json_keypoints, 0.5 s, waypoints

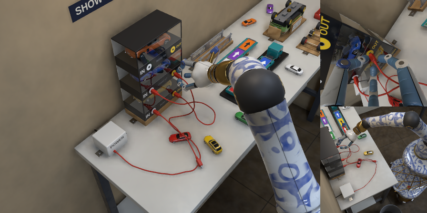R 695 -133 164, 83 20 -53, -51 -12 -85, 25, tips 0 -20 147, 18 10 147, -18 10 147. Base. Camera -7 395 955, 58 -35 -73, -57 -82 -6
{"arm": {"points": [595.9, -156.1, 227.4, 706.6, -129.9, 183.2, 683.6, -135.4, 145.0], "thumb": [0.0, -20.4, 146.6], "index": [17.7, 10.4, 146.7], "middle": [-17.8, 10.1, 147.1]}, "base": [0.0, 0.0, 0.000]}

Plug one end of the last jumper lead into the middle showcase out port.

{"arm": {"points": [598.4, -154.3, 227.1, 707.3, -128.5, 179.9, 687.9, -133.2, 147.7], "thumb": [0.0, -16.4, 146.6], "index": [14.2, 7.9, 146.7], "middle": [-13.3, 7.6, 147.1]}, "base": [0.2, 0.1, 0.000]}
